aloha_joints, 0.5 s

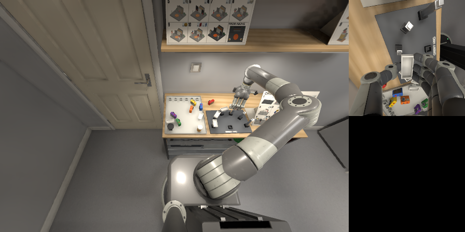R joints 63 71 62 72 151 -97 44, 594 -336 156, -17 6 -98, -95 26 17, 26, tips 0 -25 176, 30 24 178, 0 25 177, -30 25 178. Torso joints 881. Base. Camera 10 155 897, 55 -1 -84, -1 -100 0
[1.092, 1.235, 1.081, 1.253, 2.638, -1.696, 0.763, 0.17, 0.000, -0.025, 0.176, 0.030, 0.024, 0.178, 0.000, 0.025, 0.177, -0.030, 0.025, 0.178, 0.881, 0.000, 0.000, 0.000]

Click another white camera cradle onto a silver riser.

[1.070, 1.286, 1.060, 1.158, 2.610, -1.686, 0.712, 0.08, 0.000, -0.013, 0.172, 0.030, 0.017, 0.176, 0.000, 0.019, 0.176, -0.030, 0.017, 0.175, 0.881, 0.000, 0.000, 0.000]
